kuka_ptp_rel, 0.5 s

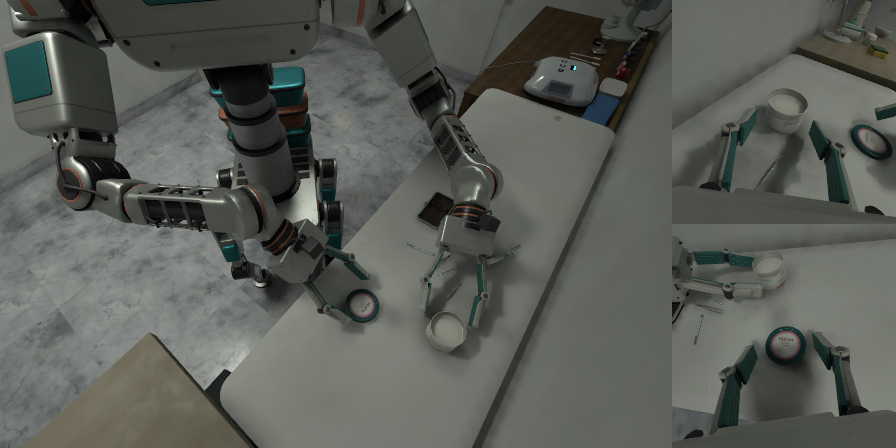R joints 53 1 -71 83 -160 63 -4, 568 208 39, 36 62 -70, 87 -50 0, 87. L joints -2 33 5 103 -126 45 -47, 621 388 33, 83 -38 -41, -41 -91 0, 83. Torso joints 257. Camera 798 170 627, -57 3 -82, 11 99 -3

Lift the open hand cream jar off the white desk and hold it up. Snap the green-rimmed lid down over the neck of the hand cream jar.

R: PTP_REL {A1 0.83, A2 -1.43, A3 -1.59, A4 -3.67, A5 1.59, A6 -3.12, A7 1.18}
L: PTP_REL {A1 2.91, A2 -1.22, A3 -2.07, A4 -2.92, A5 -1.50, A6 -0.43, A7 -0.06}
